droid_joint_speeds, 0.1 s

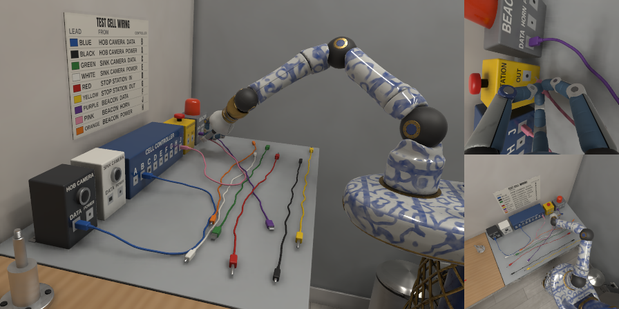R joints 42 56 49 92 68 -44 99, 721 -183 62, 63 -39 -67, -57 35 -74, 2, tips 0 -5 142, 10 2 144, -11 2 144. Torso joints 525. Base. Camera 313 1050 433, 23 -92 -32, -96 -26 7

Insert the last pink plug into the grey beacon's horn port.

[0.51, -0.24, 0.04, 0.32, -0.22, 0.57, -0.21, 0.82, 0.000, 0.000, 0.000, 0.000, 0.000, 0.000, 0.000, 0.000, 0.000, 0.000, 0.000, 0.000, 0.00]
